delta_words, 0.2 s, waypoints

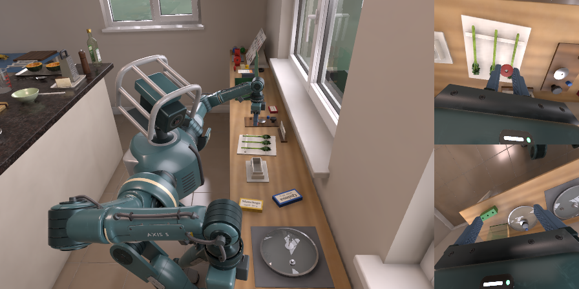R -3 581 340, 0 100 0, 21 0 98, 110. L 176 737 1355, -1 100 0, 21 0 98, 25. Base. Camera 859, -2 54 84, 100 4 0

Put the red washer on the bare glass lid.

R right 0 L right 0 close 11 B506468500
